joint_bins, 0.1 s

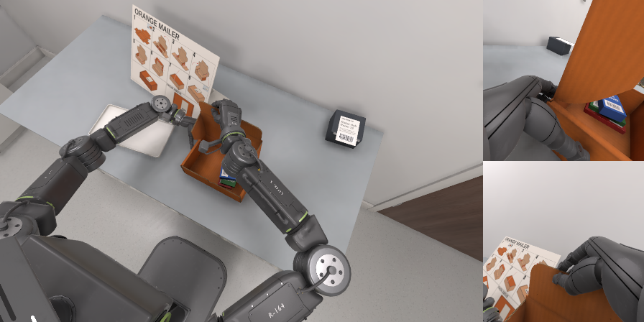R joints 84 37 -82 108 27 -32 94, 587 36 285, 29 71 -64, 82 15 54, 0, tips 16 37 103, 18 47 107, 2 41 103, -10 37 100, -23 41 92. L joints 53 30 -56 56 124 -66 -16, 571 93 58, -51 -70 -50, -81 59 0, 81, tips 12 11 103, 17 -89 104, 4 -90 105, -11 -90 102, -24 -88 86. Torso joints 678. Base. Camera 265 -208 851, 35 16 -92, 47 -88 2

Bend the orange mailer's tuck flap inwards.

113 126 136 128 99 133 132 0 128 128 128 128 128 128 128 128 128 128 128 128 128 128 128 128 128 128 127 128 128 128 255 128 128 128 128 128 128 128 128 128 128 128 128 128 128 128 128 128 128 128
